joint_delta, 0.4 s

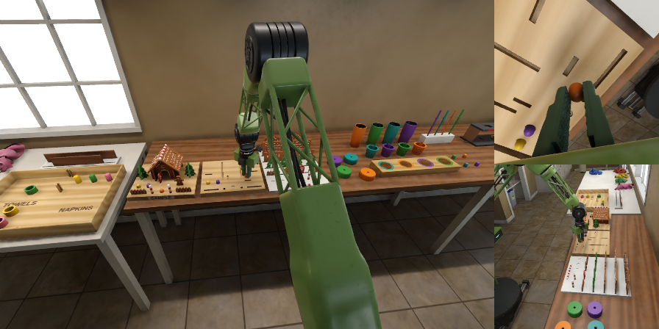R joints -7 45 101 0 34 49, 870 97 52, 0 0 -100, -66 -75 1, 18. Torso joints 615. Base. Camera 27 185 757, 80 -9 -60, -11 -99 0

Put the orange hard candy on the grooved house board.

R455507524507467595492 B500500500
